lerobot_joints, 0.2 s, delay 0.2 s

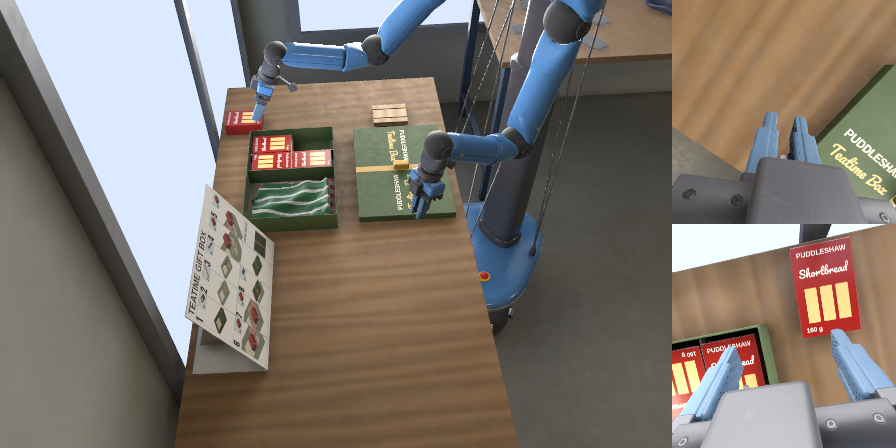R joints 22 34 68 -3 -80 8, 665 -471 134, 33 -20 -92, -51 -86 0, 90. L joints 0 8 113 0 -109 0, 504 216 142, 21 0 -98, 0 -100 0, 16. Torso joints 740. Base. Camera 1256 1113 1397, -32 -58 -75, -85 52 -4
{"right_j1.pos": 22.4, "right_j2.pos": 34.4, "right_j3.pos": 68.4, "right_j4.pos": -3.3, "right_j5.pos": -80.4, "right_j6.pos": 7.9, "right_grip.pos": 96, "left_j1.pos": 0.0, "left_j2.pos": 7.7, "left_j3.pos": 113.2, "left_j4.pos": -0.1, "left_j5.pos": -108.6, "left_j6.pos": -0.3, "left_grip.pos": 17, "t1.pos": 740.3, "forward.pos": 0.0, "left.pos": 0.0, "turn_left.pos": 0.0}

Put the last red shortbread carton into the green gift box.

{"right_j1.pos": 28.8, "right_j2.pos": 40.1, "right_j3.pos": 52.9, "right_j4.pos": -1.2, "right_j5.pos": -61.7, "right_j6.pos": 2.5, "right_grip.pos": 100, "left_j1.pos": 0.1, "left_j2.pos": 7.7, "left_j3.pos": 113.1, "left_j4.pos": -0.1, "left_j5.pos": -108.6, "left_j6.pos": -0.3, "left_grip.pos": 17, "t1.pos": 740.3, "forward.pos": 0.0, "left.pos": 0.0, "turn_left.pos": 0.0}
